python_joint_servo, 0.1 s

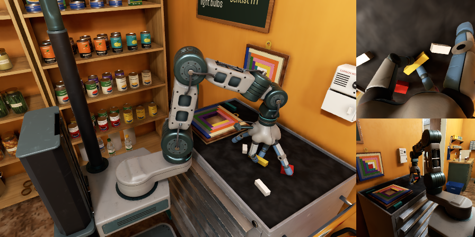R joints 3 22 2 117 0 61 -38, 509 -138 982, 0 0 -100, 97 23 0, 14, tips 0 -17 158, 117 0 144, 0 17 158, -119 0 143. Torso joints 577. Base. Camera -34 -585 1567, 35 77 -54, 90 -43 -2
arm.servo_j([0.050, 0.379, 0.031, 2.042, 0.001, 1.073, -0.664])
arm.gripper.move(0.014)
arm.move_thumb(0.000, -0.017, 0.158)
arm.move_index(0.117, 0.000, 0.144)
arm.move_middle(0.000, 0.017, 0.158)
arm.move_ring(-0.119, 0.000, 0.143)
torso.move(0.577)
base.move(0.000, 0.000, 0.000)

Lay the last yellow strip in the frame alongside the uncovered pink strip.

arm.servo_j([0.050, 0.379, 0.030, 2.040, 0.001, 1.076, -0.664])
arm.gripper.move(0.000)
arm.move_thumb(0.000, -0.014, 0.157)
arm.move_index(0.116, 0.000, 0.145)
arm.move_middle(0.000, 0.012, 0.156)
arm.move_ring(-0.115, 0.000, 0.145)
